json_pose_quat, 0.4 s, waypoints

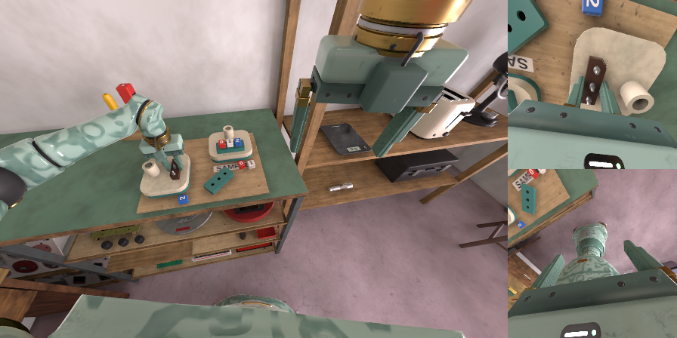R 334 -100 343, 0 0 -100, 0 -100 0, 110. L 503 308 59, 0 0 -100, -25 97 0, 29. Base. Camera 144 6 506, 64 5 -77, 7 -100 0
{"right": {"position": [0.334, -0.100, 0.343], "rotation": [0.000, 1.000, 0.000, -0.001], "gripper": 0.110}, "left": {"position": [0.503, 0.308, 0.059], "rotation": [0.001, -0.125, 0.992, 0.000], "gripper": 0.029}, "base": [0.000, 0.000, 0.000]}

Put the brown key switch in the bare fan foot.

{"right": {"position": [0.333, -0.100, 0.343]}, "left": {"position": [0.503, 0.307, 0.059], "rotation": [0.000, -0.126, 0.992, -0.002], "gripper": 0.044}}
